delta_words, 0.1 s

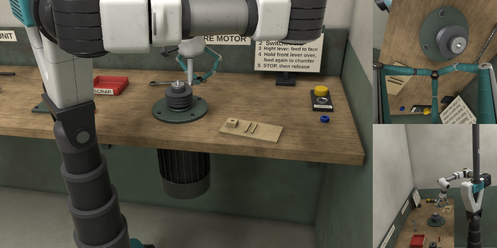R 17 487 1047, 14 95 29, 23 -32 92, 15, tips 0 -14 166, 12 7 166, -12 7 166. Base. Camera 598, -3 51 86, 100 6 0

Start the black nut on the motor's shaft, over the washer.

R left 53 away 37 tipnear 11 ccw 18 tipleft 2 close 15t500504498i494497497m506497497 B500500500
